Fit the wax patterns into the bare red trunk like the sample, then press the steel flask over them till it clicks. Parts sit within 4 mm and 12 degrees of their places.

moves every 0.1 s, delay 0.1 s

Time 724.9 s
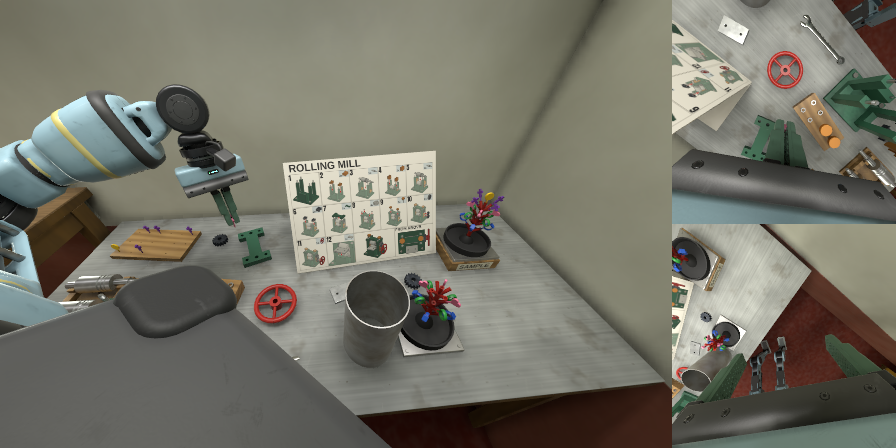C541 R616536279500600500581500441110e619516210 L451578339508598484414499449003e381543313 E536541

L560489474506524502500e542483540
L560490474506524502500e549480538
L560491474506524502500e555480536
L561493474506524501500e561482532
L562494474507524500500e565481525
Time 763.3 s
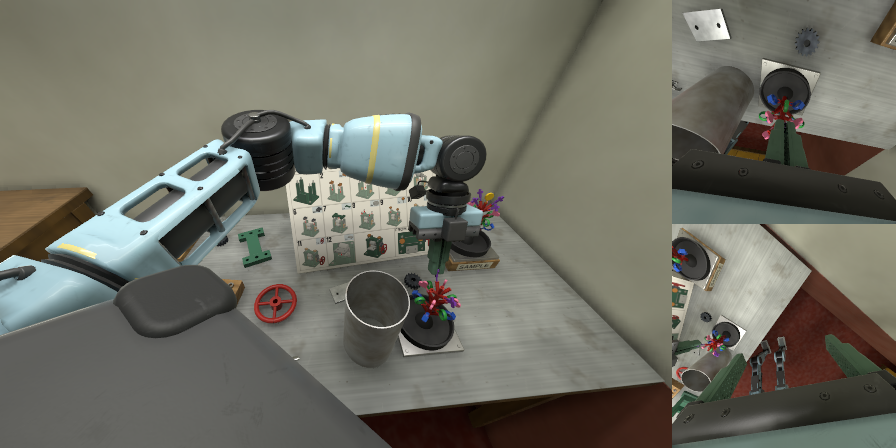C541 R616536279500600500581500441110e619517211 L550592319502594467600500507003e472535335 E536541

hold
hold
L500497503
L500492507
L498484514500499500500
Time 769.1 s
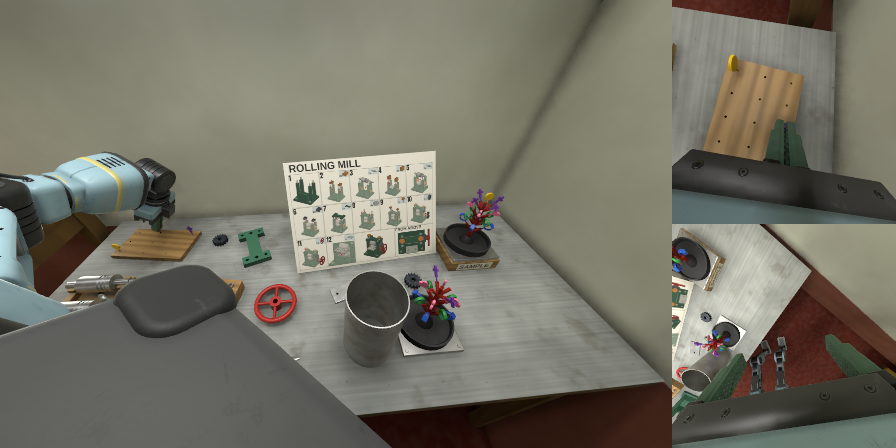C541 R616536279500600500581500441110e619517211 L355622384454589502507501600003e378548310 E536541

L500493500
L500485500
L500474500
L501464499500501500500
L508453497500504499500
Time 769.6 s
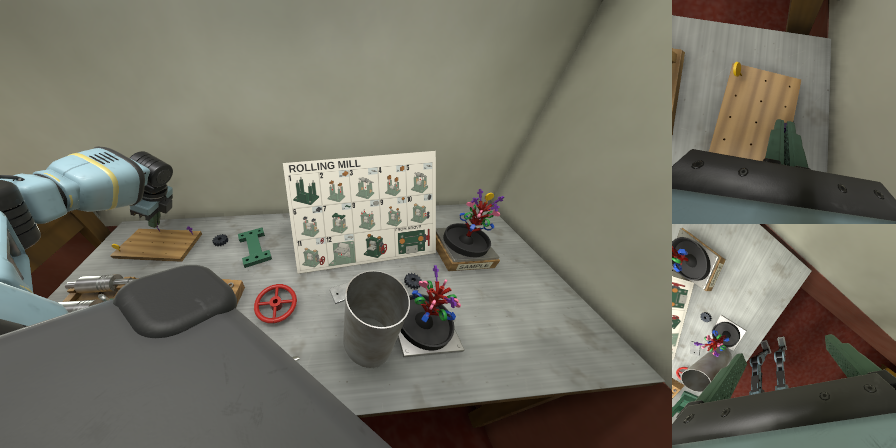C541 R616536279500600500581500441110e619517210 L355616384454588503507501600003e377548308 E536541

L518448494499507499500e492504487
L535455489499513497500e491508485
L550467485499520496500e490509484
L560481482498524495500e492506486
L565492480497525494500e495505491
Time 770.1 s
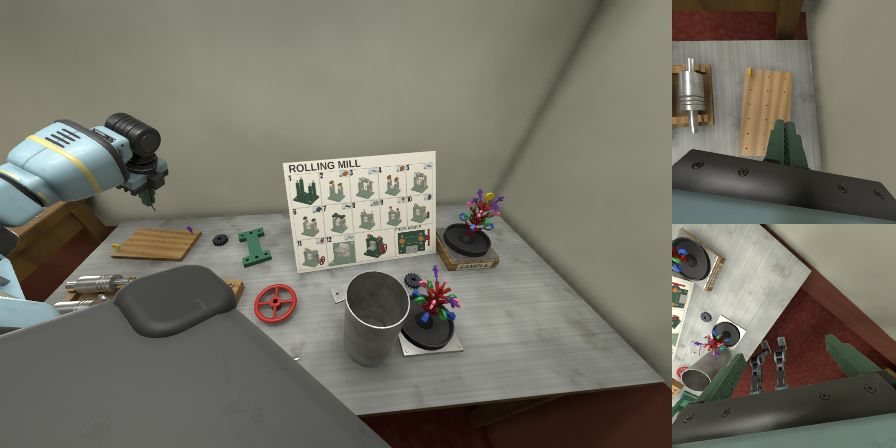C541 R616536279500600500581500441110e619517210 L369592381459590511526500597003e372551300 E536541

L568497480496526494500e498502496
L568499480496527494500e500501500
L568498479496527494500e503498505
L569498478495526495500e505495510
L569497478494526495500e509492516
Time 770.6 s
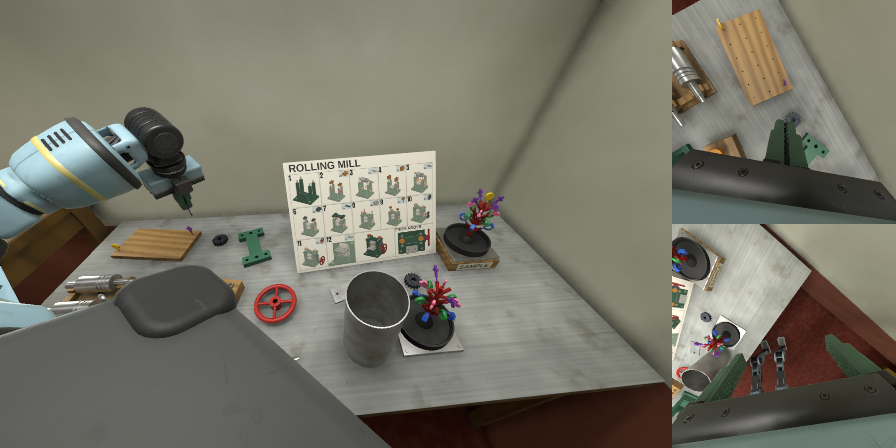C541 R616536279500600500581500441110e619517211 L408589369477595522571501571003e371551300 E536541

L569498478494527496500
L569498478494527496500
L568498476493527497500
L568497476493526497500
L568498476493526498500
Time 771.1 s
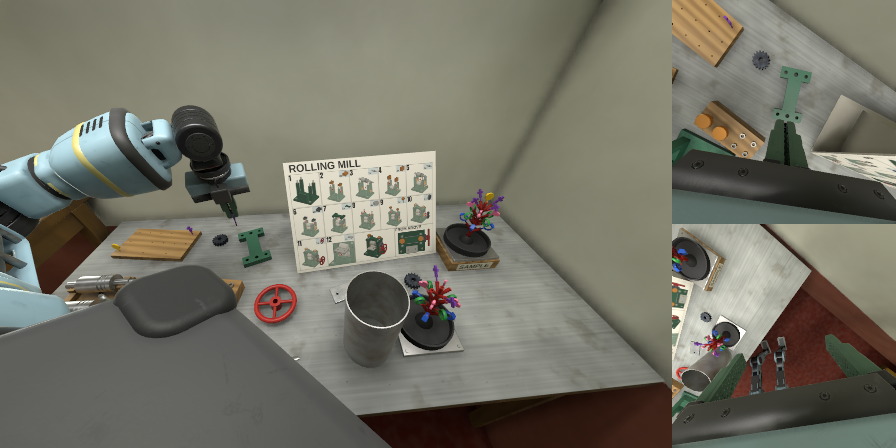C541 R616536279500600500581500441110e619517211 L440588358492598519594501534003e378545310 E536541

L567498476493527498500e538479534
Re500500499 L566497476492527499500e543476533
L566497476493526500500e549475532
L565497476493526501500
L565496476493526501500
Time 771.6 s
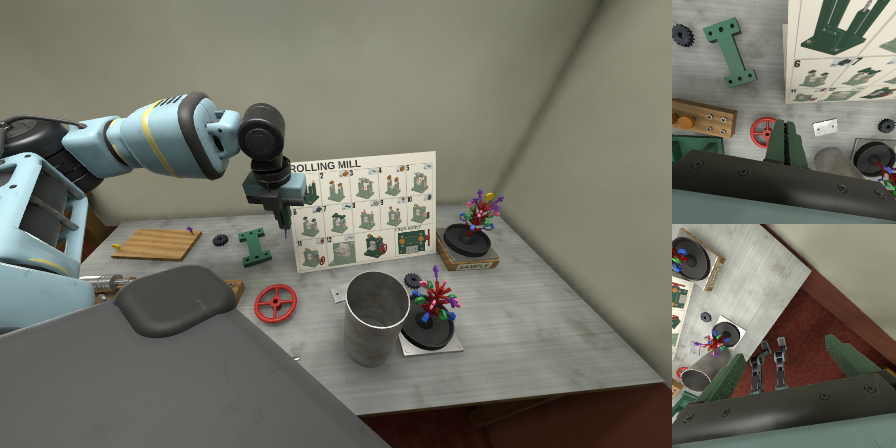C541 R616536279500600500581500441110e619517210 L478586345500600507598501481003e405532331 E536541

L564497476493526501500
L563496477494526502500e567485516
L563496477495525503500e570485510
L563496477495525503500
L562496477495526504500
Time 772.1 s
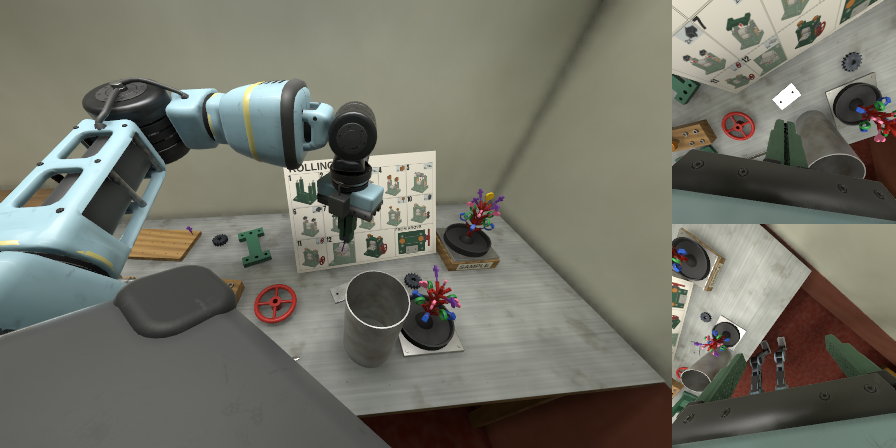C541 R616536279500600500581500441110e619517210 L509584333496600497581501441003e434525338 E536541

L562495478496526504500
L562496477497526504500e575498485
L562496477497526505500e574500476
L561496478497525505500e574503469
L557498480498524505500e569506463
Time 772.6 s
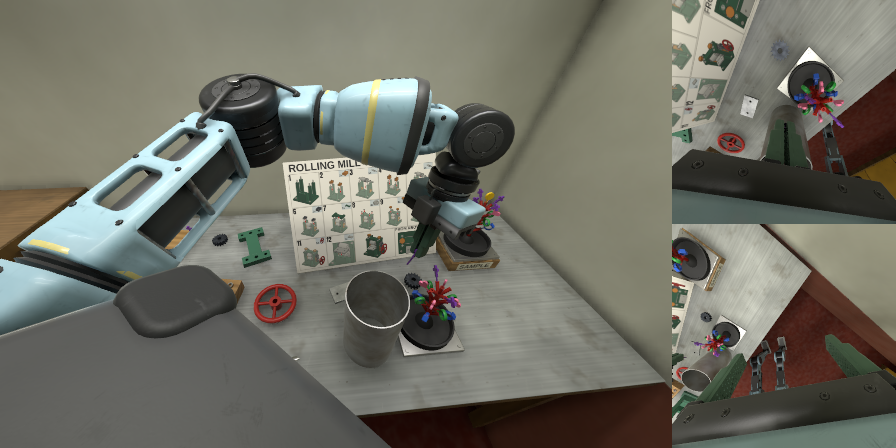C541 R616536279500600500581500441110e619517210 L546581320483598493540500408003e482525329 E536541

L551500482499522505500e561507458
L533509486500518504500
L513519490501513503500
L498520495501507501500
L493513499500503500500
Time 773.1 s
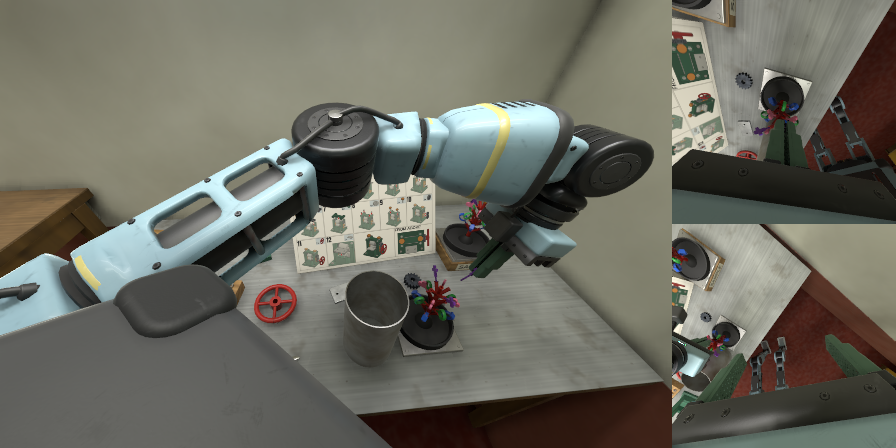C541 R617536279500600500581500441110e619517211 L564585313474597498510500400003e501530316 E536541

L494506501
hold
hold
hold
L500500500
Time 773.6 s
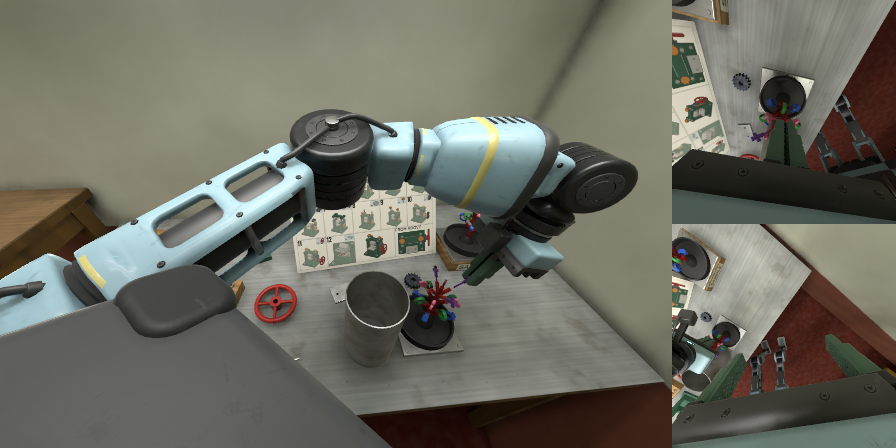C541 R616536279500600500581500441110e619517211 L562589312474597498507500400003e499531318 E536541

L500502500
L499503501
L498503501
L498503501
L498503500
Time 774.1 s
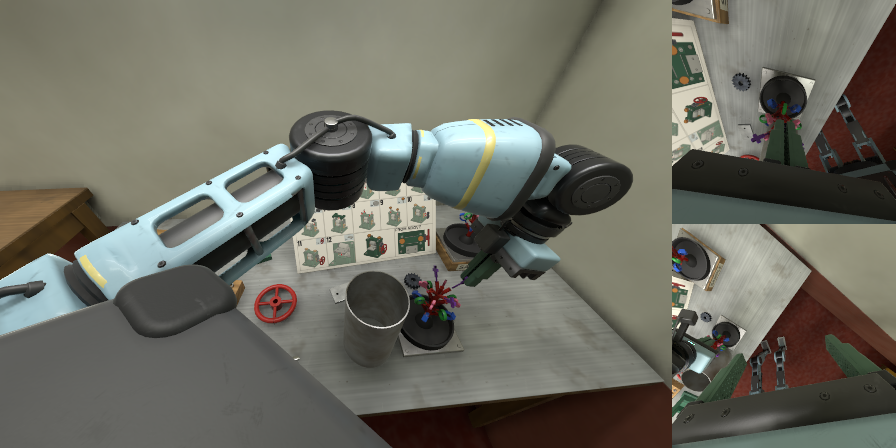C541 R617536279500600500581500441110e619517210 L562590312474597498507500400003e499532318 E536541

L498502500
L498501500
L498502500
L498503500
L497503500
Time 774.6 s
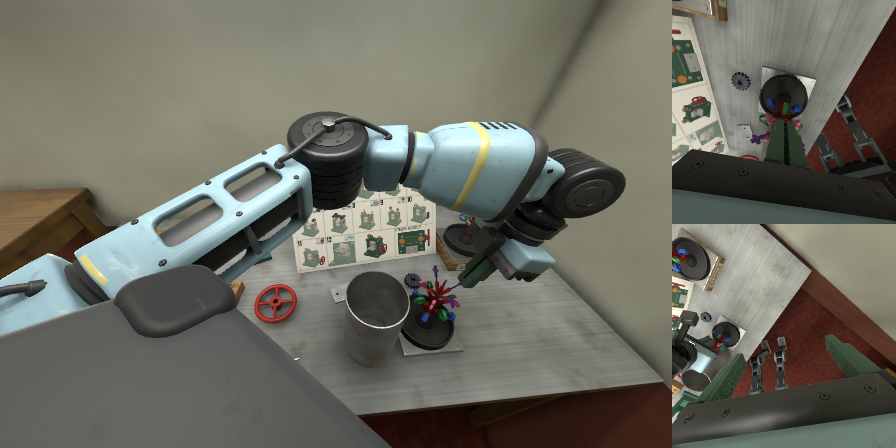C541 R617536279500600500581500441110e619517210 L561591312474597498507500400003e498532319 E536541

L496505500
L495506500501500501500
L498503500
hold
hold
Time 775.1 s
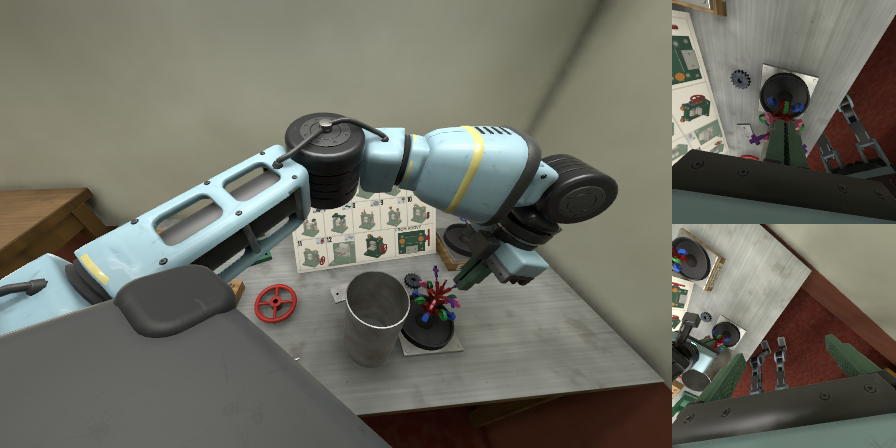C541 R617536279500600500581500441110e619517211 L559592312473596499507501400003e497533320 E536541

hold
L500500500500500499518
hold
L500500500
hold
L502498500
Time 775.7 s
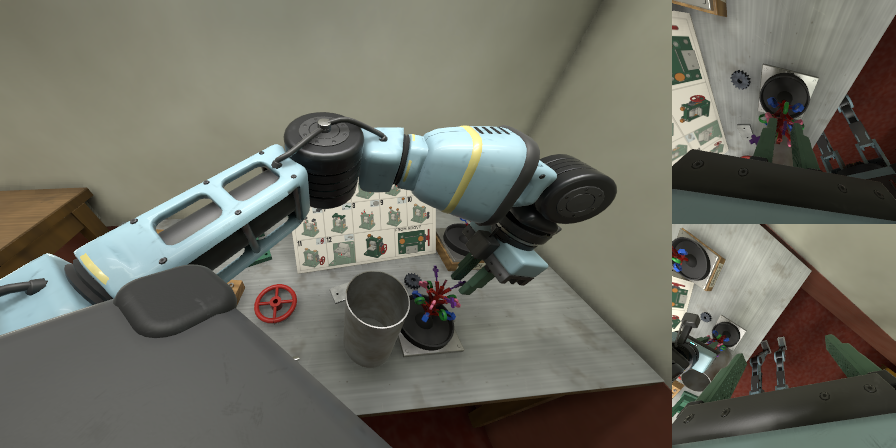C541 R617536279500600500581500441110e619517210 L559592312474597499507501400021e497533320 E536541

L506493500
L511485501
L515476503
L505475508500500498500e500485496
L480485514500501496500
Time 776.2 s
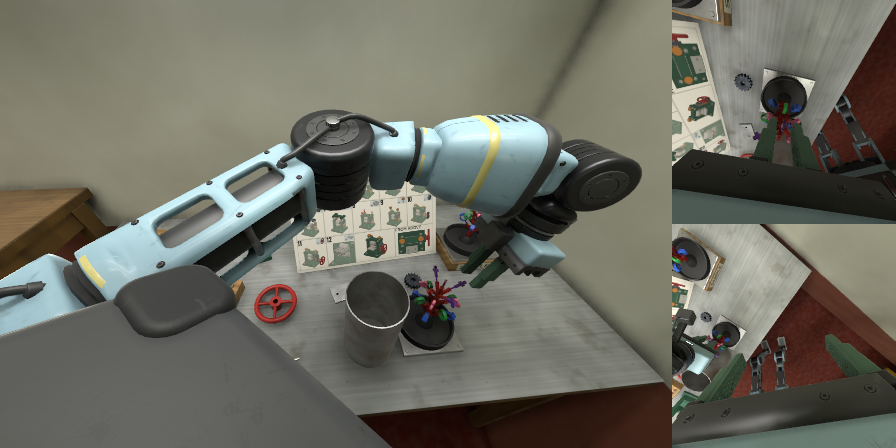C541 R617536279500600500581500441110e619517210 L563586313474597499507501400021e500531317 E536541

L457495520500501495500
L444499523500501494500
L439499524500501493496e429493536
L437499523500501493500
L437499523500501493500
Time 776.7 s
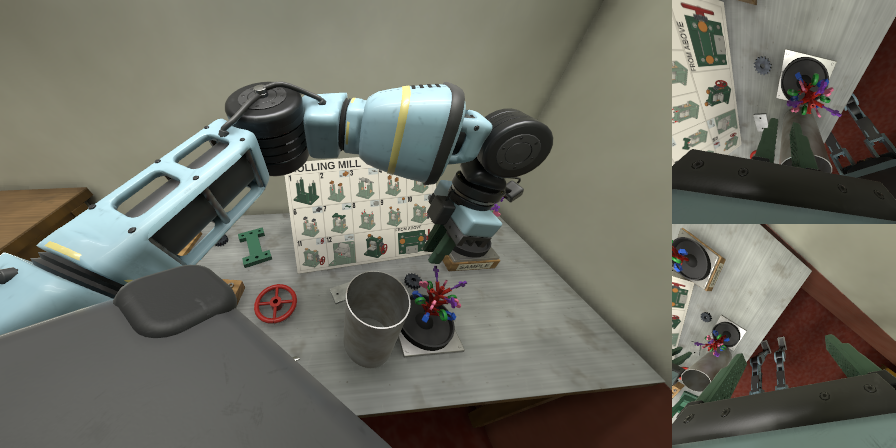C541 R616536279500600500581500441110e619517210 L539582324485599500505501400017e466525335 E536541

L437500524500501493500
L437500525500501493500e422507507
L437501524500502494500e423508498
L437501524500502494500e424510491
L437502524500501493500
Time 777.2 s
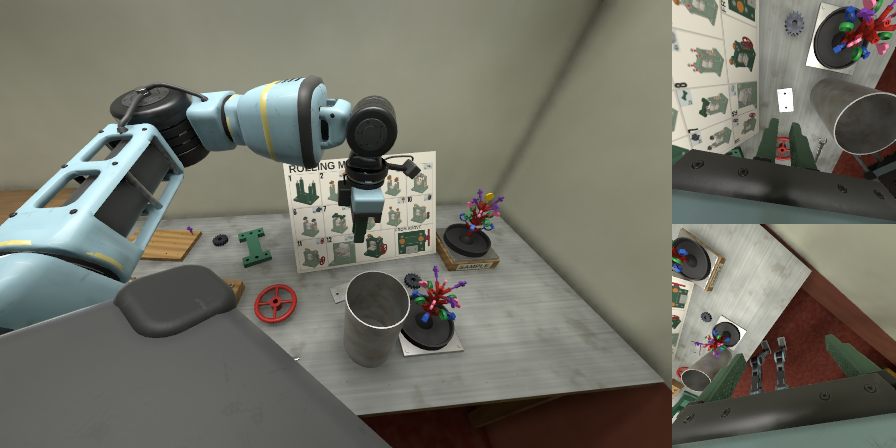C541 R616536279500600500581500441110e619517210 L505582336499600500502500400017e424529337 E536541

L437501524500501493500
L437503524499501494500
L437504524500501494500
L437505524500501493500
L437505523500501493500
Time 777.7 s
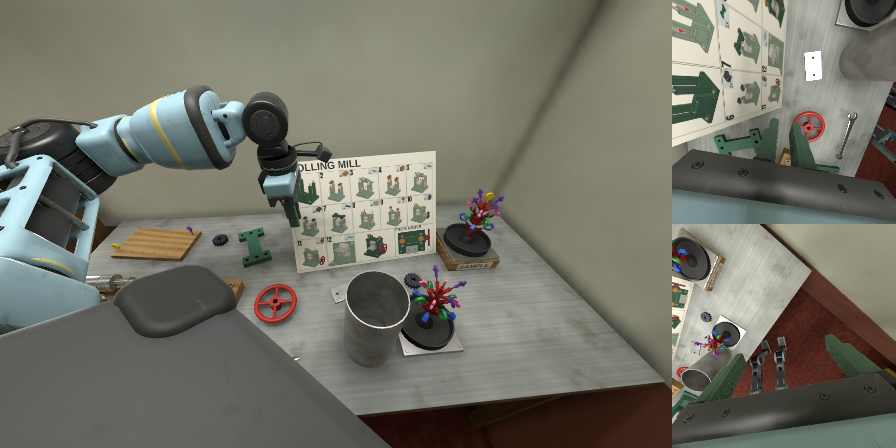C541 R616536279500600500581500441110e619517210 L474583348511599500501500400017e395538326 E536541

L437506524500502493500
L438506524500502493500
L438507524500501493500
Re500499500 L438508523500501494500e481512474
L438509523500501494500
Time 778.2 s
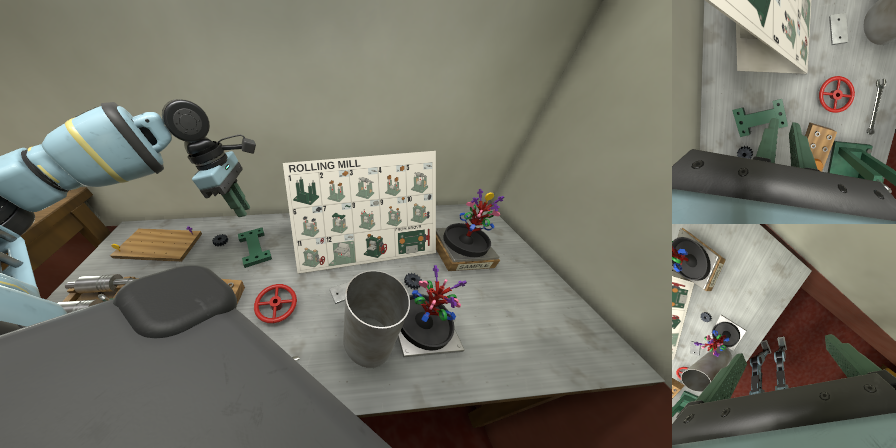C541 R616536279500600500581500441110e619517210 L441586361524597498498499400017e375546306 E536541

L439508524500502493500
L438509524500502493500
L439509523500502493500
L442512522500501494500
L446516522500501495500
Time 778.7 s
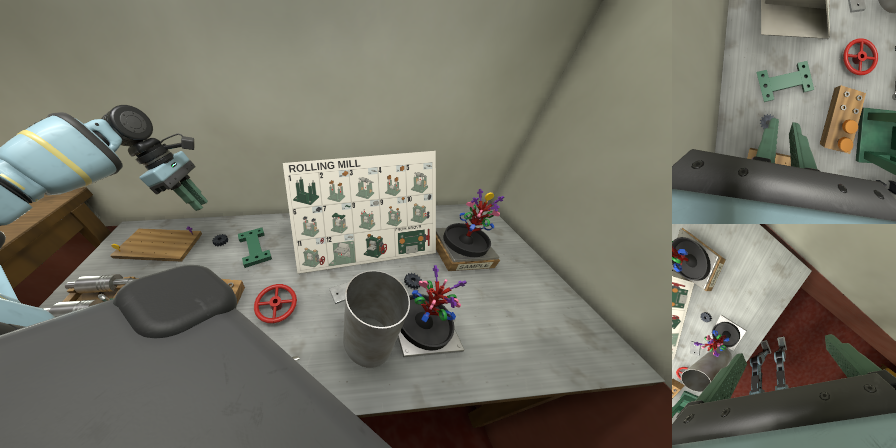C541 R616536279500600500581500441110e619517210 L404591374538592496495498400017e372548301 E536541

L454528519501501495500
L464540516500501496500
L477544511
L490540506501500500500
L497530502
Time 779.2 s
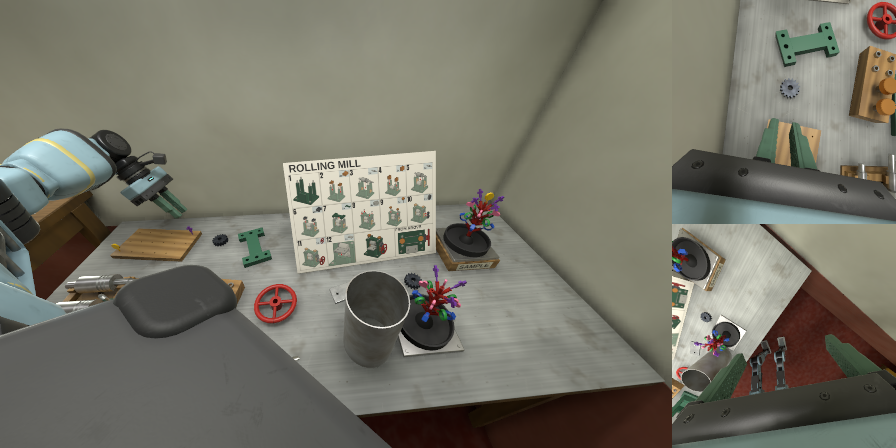C541 R616536279500600500581500441110e619516210 L384609381545589495493498400017e379547310 E536541

L499519501
L500510501
hold
hold
hold
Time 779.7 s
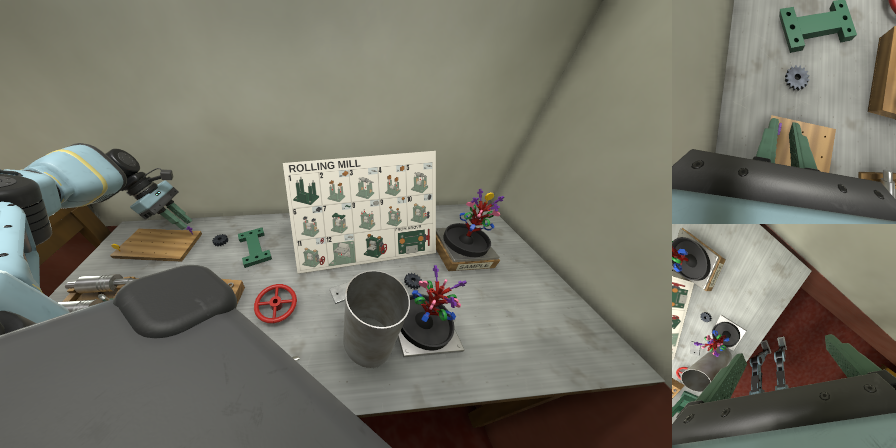C541 R616536279500600500581500441110e619516210 L384616382545589496494499400017e380548312 E536541

hold
L502504502500493500500
L503508503500486500500
L501511502500489500500
L500512500
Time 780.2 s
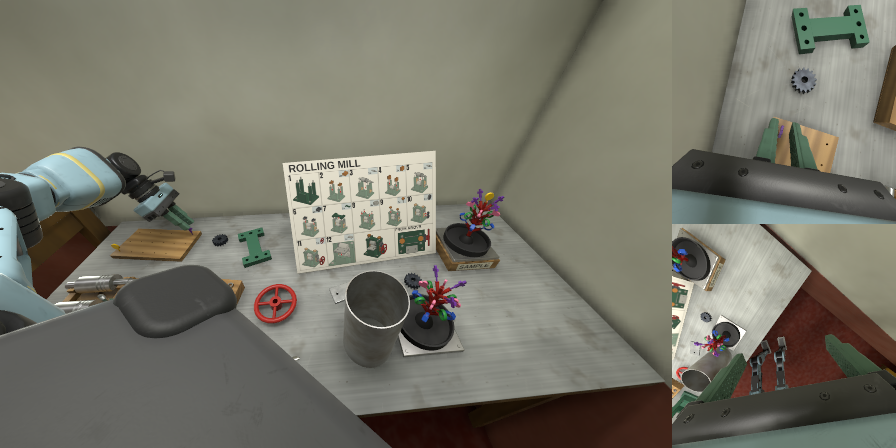C541 R616536279500600500581500441110e619517210 L384619382545589502507499400017e378548310 E536541

L500510501
L500507501
hold
L500501499
L500500499500500500483
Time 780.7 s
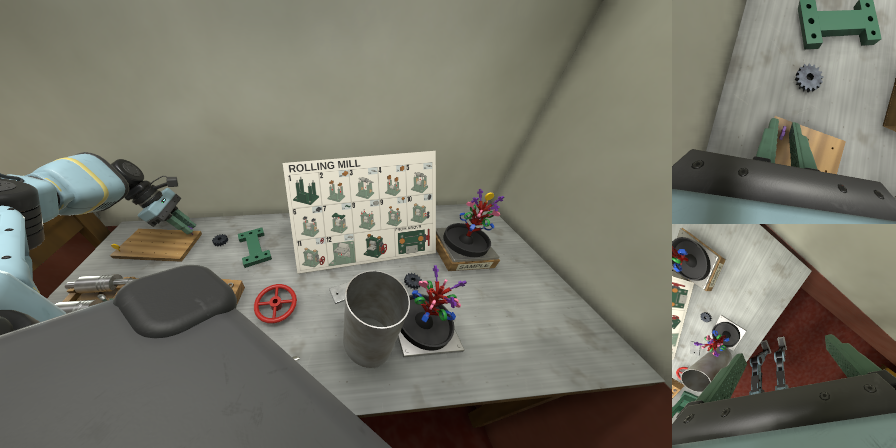C541 R616536279500600500581500441110e619517210 L384623383545589502507499400017e379549311 E536541

L500500500
hold
hold
hold
hold
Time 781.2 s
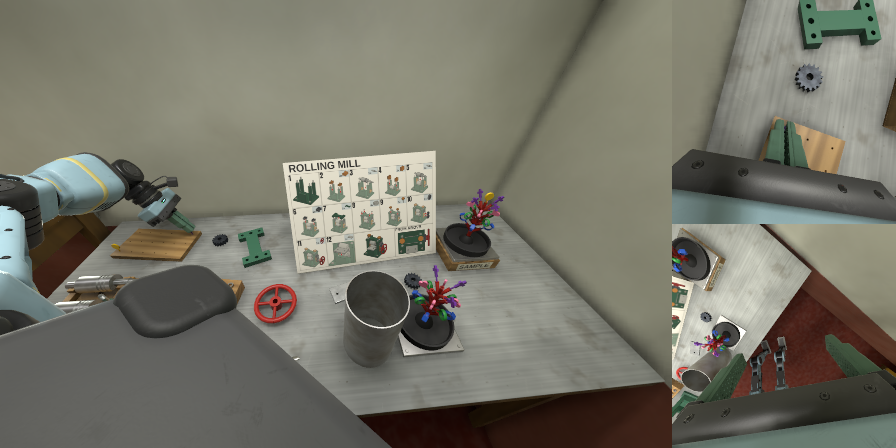C541 R616536279500600500581500441110e619516210 L385623383545589502507499400003e379549311 E536541

L500493500
L500484500
L500472499
L501461498500501500500
L508450494500505501500
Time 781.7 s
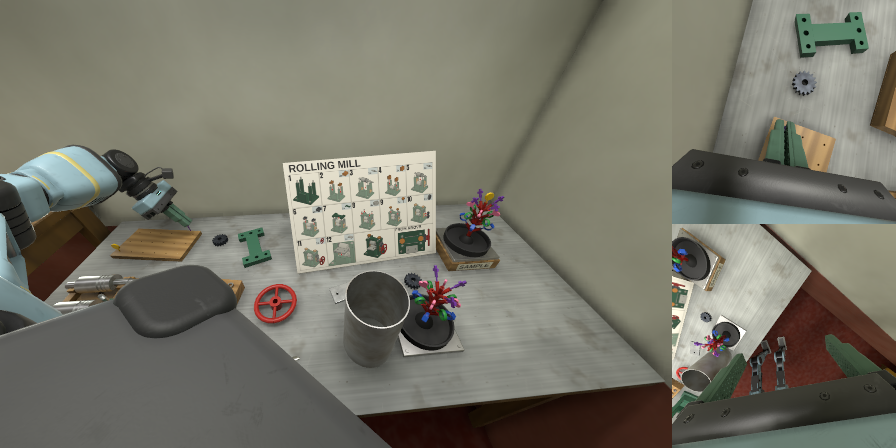C541 R616536279500600500581500441110e619517210 L385614382544590502507499400003e377548308 E536541

L519446489500511502500
L534454481500521504500
L547466474500529506500
L556479470501534507500
L559488468502536506500
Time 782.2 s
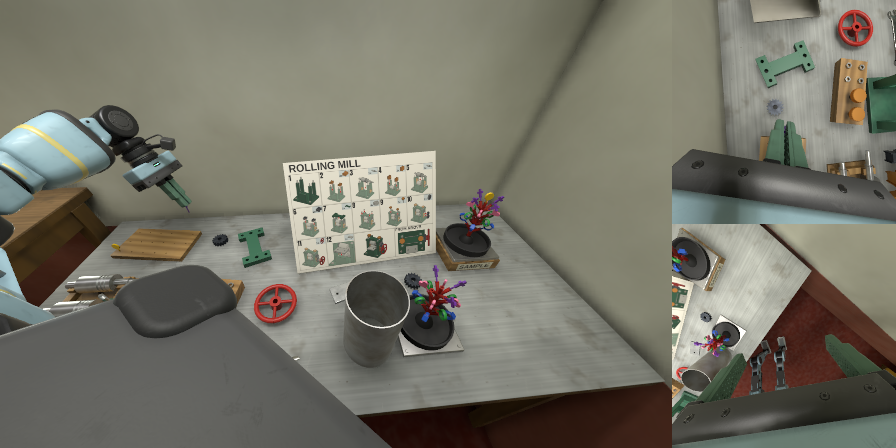C541 R616536279500600500581500441110e619517210 L404590372534593488467500406003e373545303 E536541

L561492467503537506500
L561493468504537505500
L561493469504537505500
L561493470505537504500
L561493470506537503500
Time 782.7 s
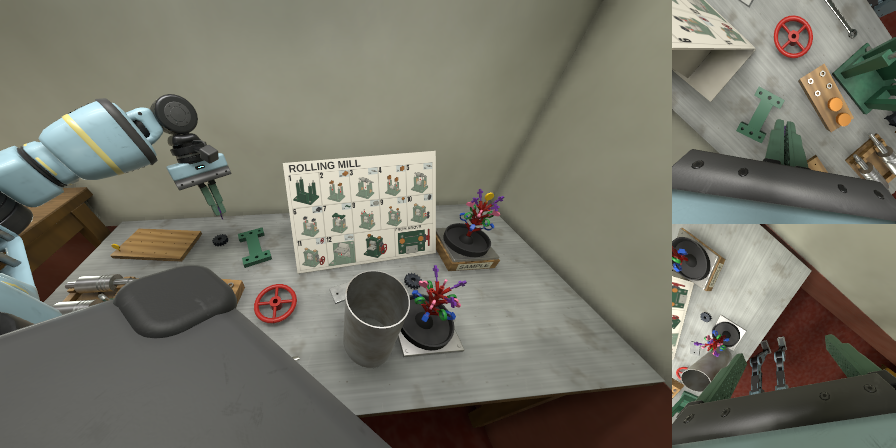C541 R616536279500600500581500441110e619516210 L433586357514597480419499442003e376544308 E536541

L561492471506537502500
Re500501500 L561492471506537502500e532490531
L561492472507536501500e537486532
L561491473507536499500e541486530
L561493472506536499500e547488530
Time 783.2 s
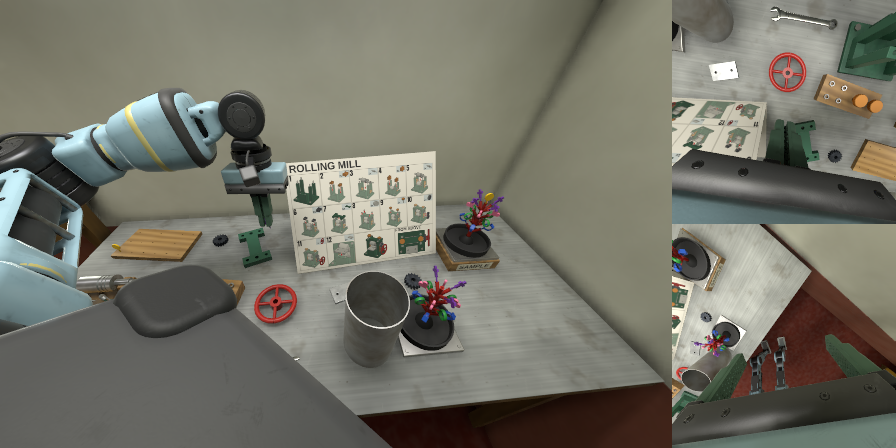C541 R616536279500600500581500441110e619517211 L468581341498599490401499513003e396539326 E536541

L563491472506536497500e551486527
L563491472506536496500
L563491472506536495500
L563492472506536495500
L564491472505536494500e559489510
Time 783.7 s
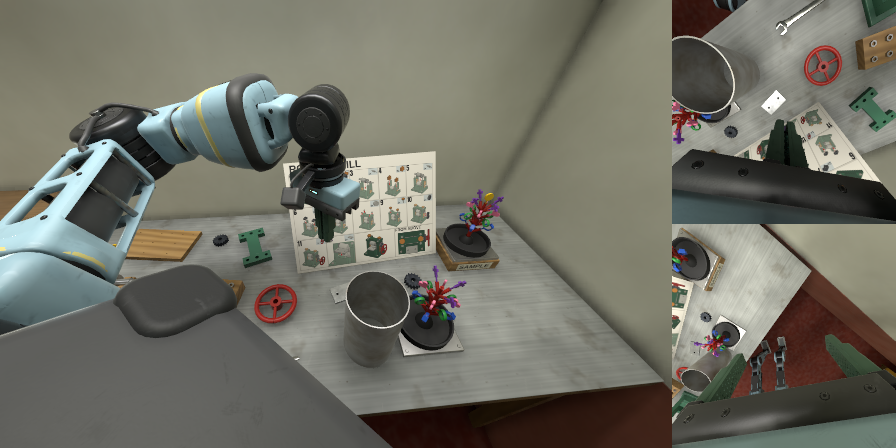C541 R617536279500600500581500441110e619517211 L502577326501600502431499573003e427533339 E536541

L564491471504536494500e560490505
Re499497498 L563492471503536493500e556494500
L560495473502534493500e551498498
L547508480501525494500
L531523487500516496500
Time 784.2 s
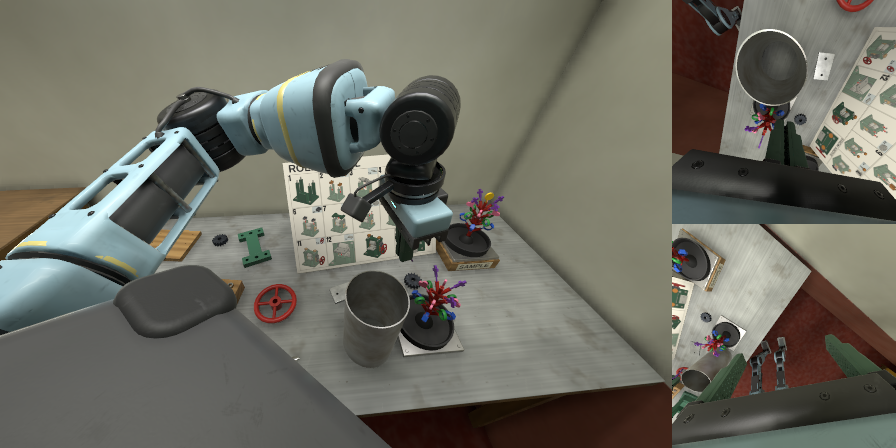C541 R616536279500600500581500441110e619516210 L534574311514599502486500599003e455531339 E536541

L517530495500508498500
L508531500
L504525501
L503516501
L502508500
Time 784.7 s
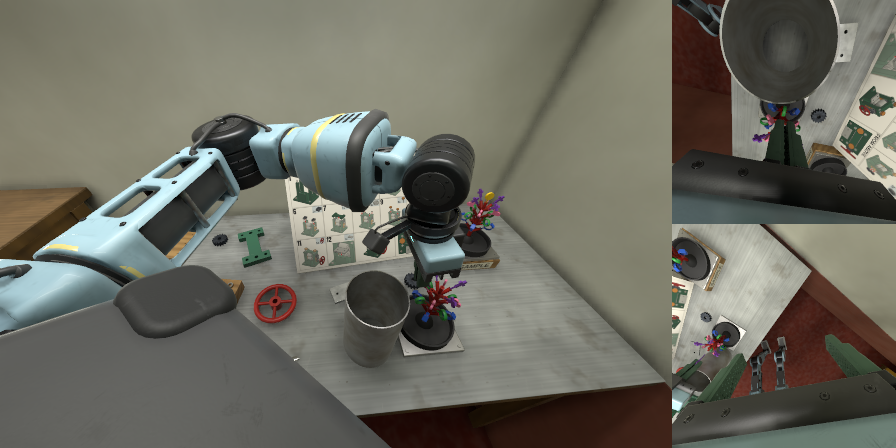C541 R616536279500600500581500441110e619516210 L539587310515599501493500600003e459538339 E536541

hold
hold
hold
L500501501500500497500
L500503501501500493500
L500504501501500492500
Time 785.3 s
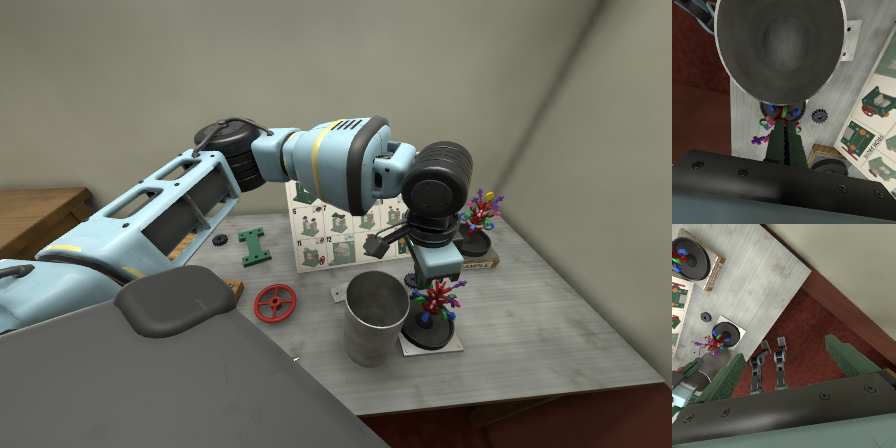C541 R616536279500600500581500441110e619516210 L539589310518598501493500600003e457540340 E536541

L501503501
L502502501
L503503500
L503503500
hold
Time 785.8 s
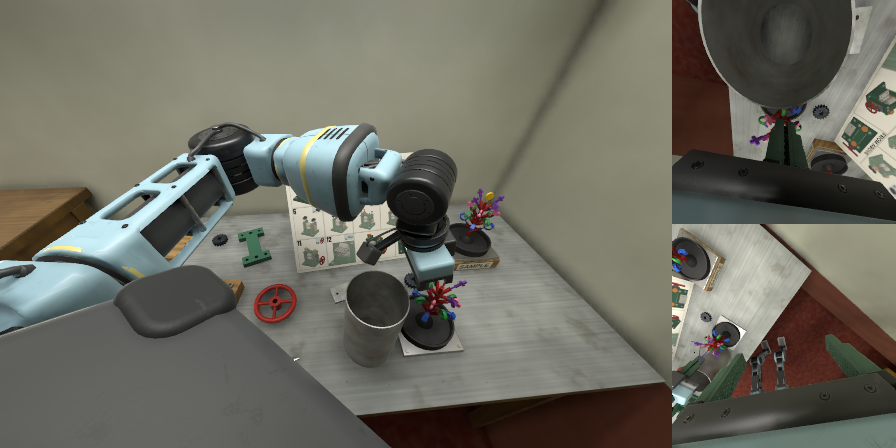C541 R616536279500600500581500441110e619516210 L540590310524597502493500600003e456541340 E536541

L501501500
L502503500
L504504500
L504505501e501499500
L503504501
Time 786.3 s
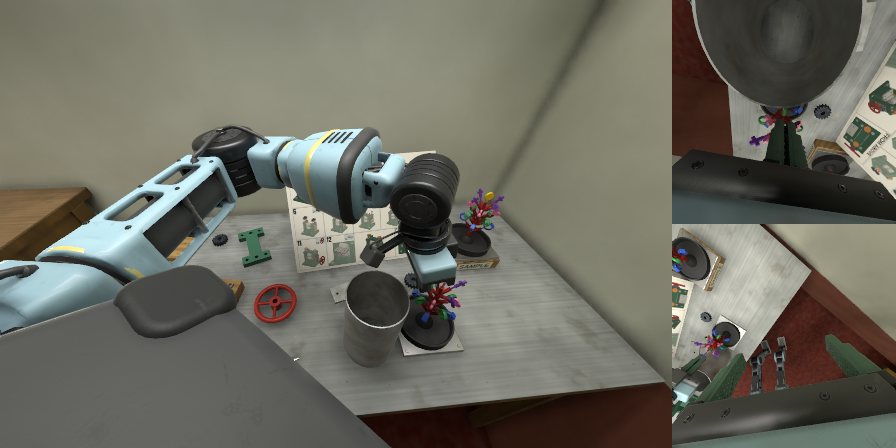C541 R616536279500600500581500441110e619516210 L542592310524597502493500600003e458542340 E536541

hold
hold
hold
L500501500500500500518
hold
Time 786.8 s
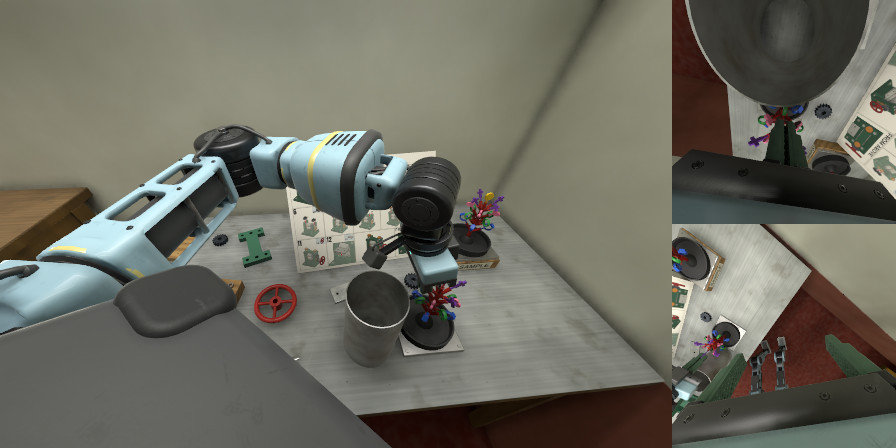C541 R616536279500600500581500441110e619516210 L542593310524597502493500600003e458542340 E536541

hold
hold
L500496500
L498490500
L496481500
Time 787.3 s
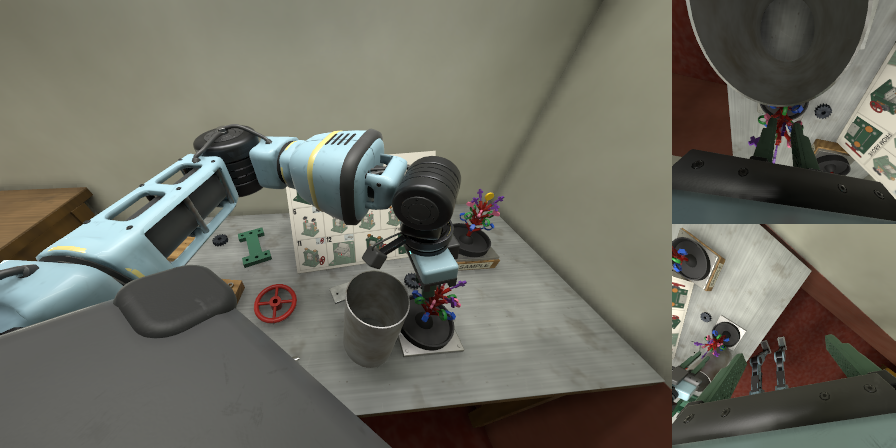C541 R616536279500600500581500441110e619516210 L542591310524597502493500600021e458541340 E536541

L493470499
L485466501500494500500
L471473506500482502500
L460485511499470503500e470485501
L454495514498462504500e465490501
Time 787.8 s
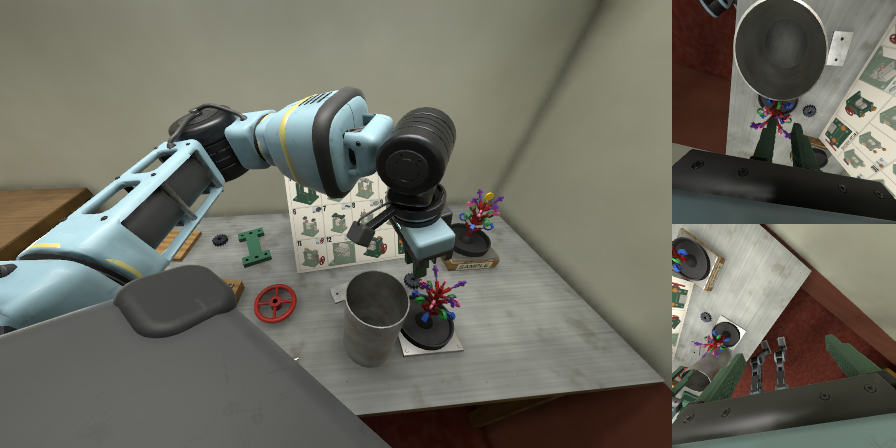C541 R616536279500600500581500441110e619516210 L533578312522597506475499597021e452535340 E536541

L451502514497458504496e464496500
L450506514497457504500e461499499
L450505514497458503500
L451504513497458503500
L451505513496458502500
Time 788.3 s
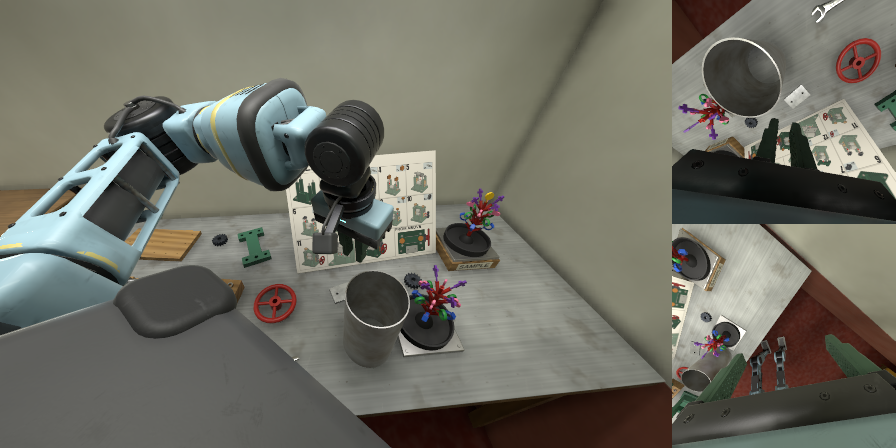C541 R616535279500600500581500441110e619516210 L504579320507599514411500546017e427532339 E536541

L451505513496457501500
L451505512495457501500e454506486
L452504512495458501500e454504482
L452504512496458500500
L452504512496458499500
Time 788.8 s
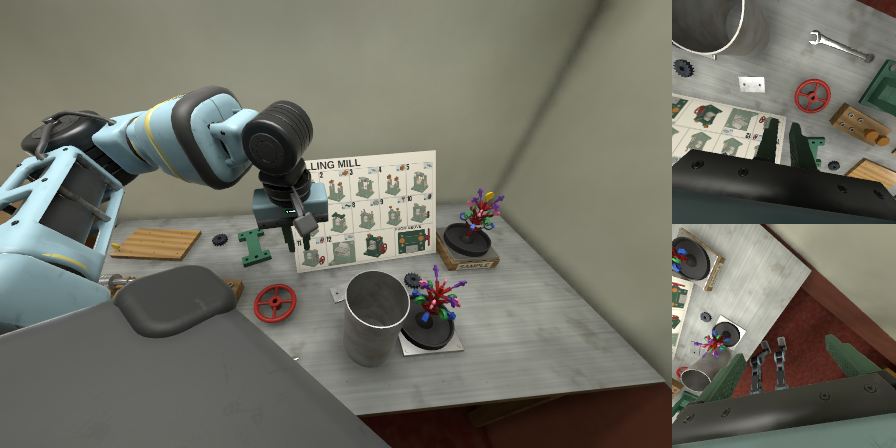C541 R616536279500600501581500441110e619516210 L478581327498600507405501469017e402537330 E536541

L452506512496458498500
L454504512497458498500
L454504512497458498500
L454504513498458497500
L453504513499458496500
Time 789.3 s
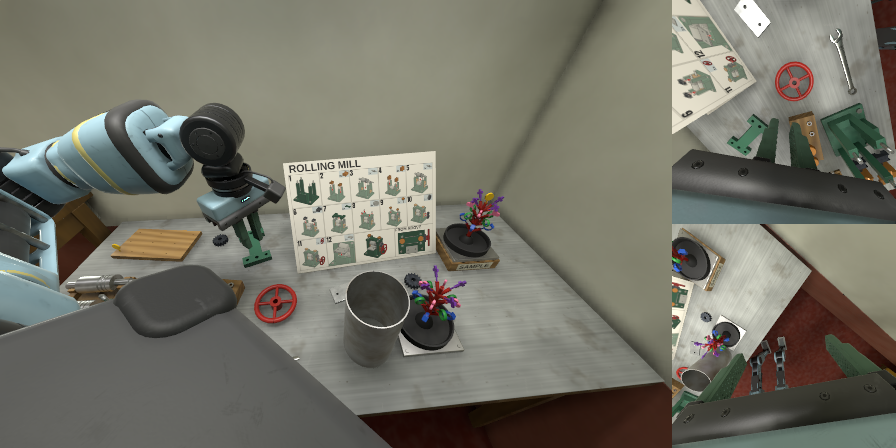C541 R616536279500600500581500441110e619516210 L455584333500600500449500414017e384542316 E536541

L453504513499458496500e469512459
L454504513499458496500e476512462
L454504514500458496500e480513463
L454504514501458497500e483510464
L454505514501458497500e486509466
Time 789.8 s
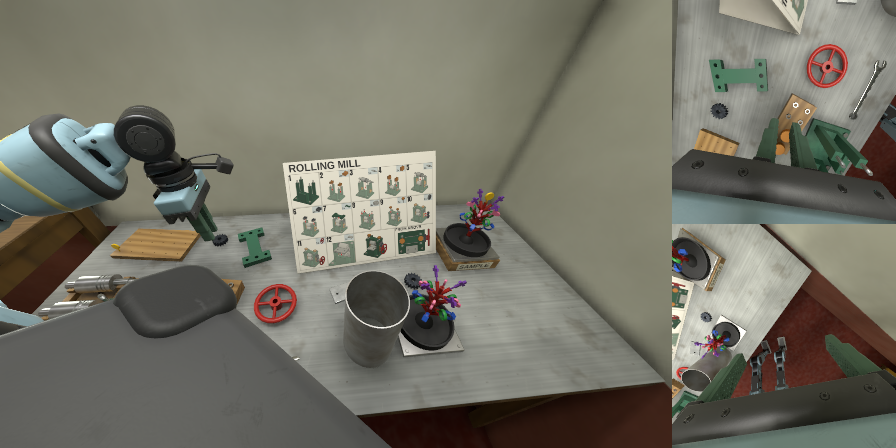C541 R616536279500600500581500441110e619516210 L427586340507600503533501405017e366550290 E536541

L453504515502458497500e489507469
L452504515502458497500e492506473
L452504515503458497500e494505476
L452504515503458498500e495504479
L452504515503458499500e496503483
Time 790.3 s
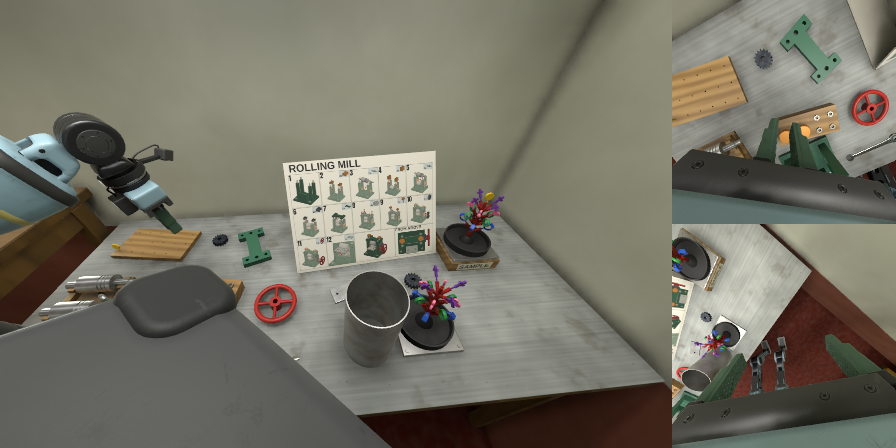C541 R616536279500600500581500441110e619516210 L402588348506599513590500457017e362553276 E536541

L452504514504458499500e498504487
L451504514504458500500e498503489
L451504514504458501500e499500495
L451504514504458501500e500499500
L450505513503458501500e500497503
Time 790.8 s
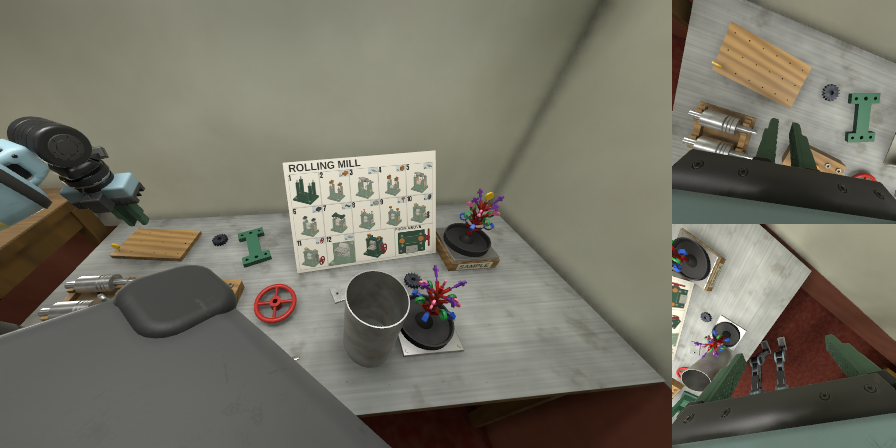C541 R616535279500600500581500441110e619516210 L375590356492598520594501533017e361553271 E536541

L450504513503458502500e501496508
L451503513503458503500e502495513
L451506511502458503500e504499519
L451508511502458503500
L455517511501461504500
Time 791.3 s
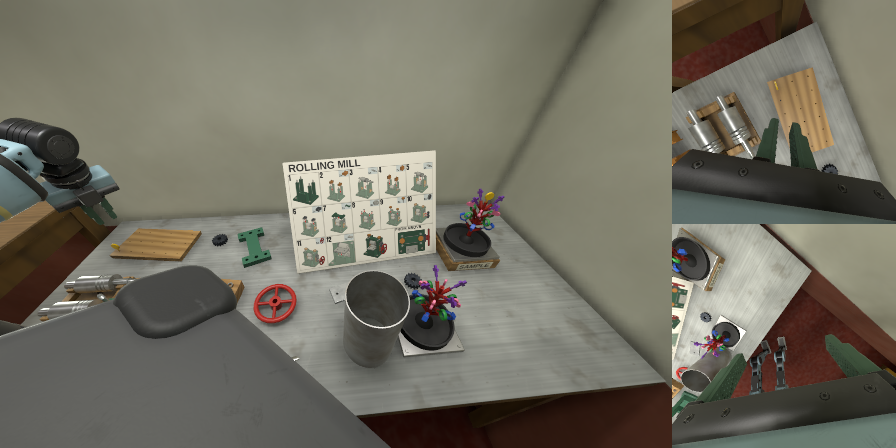C541 R616535279500600500581500441110e619516210 L351592361476596513550501586017e362552276 E536541

L463533509500467504500
L474543506500476503500
L486543504501487502500
L495534502501495501500
L500523501
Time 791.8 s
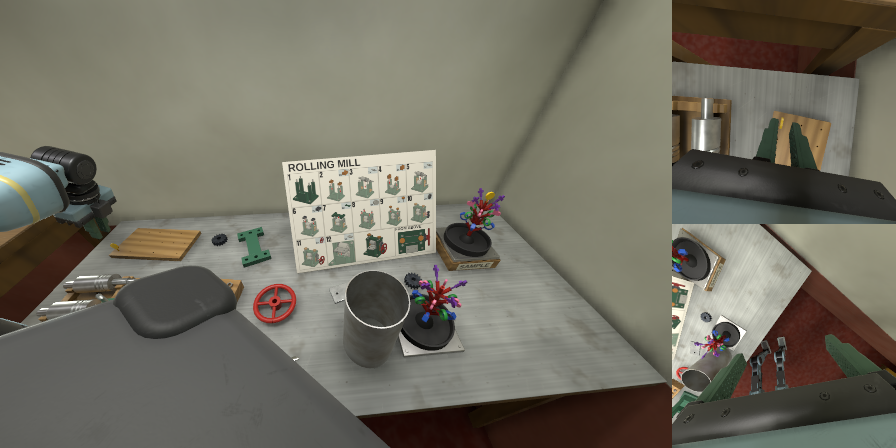C541 R616535278500600500581500441110e619516210 L336610364467595501507501600017e365551287 E536541

L501513501
hold
hold
L501500500
hold
L500503499
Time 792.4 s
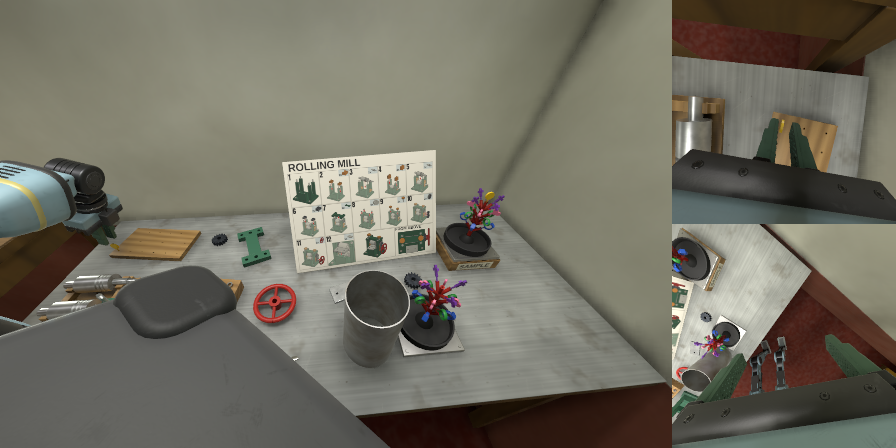C541 R616535278500600500581500441110e619516210 L336615364467595501507501600017e366551288 E536541

L501507499e501505501
L501511499
L501513500
L500512500
L501508501
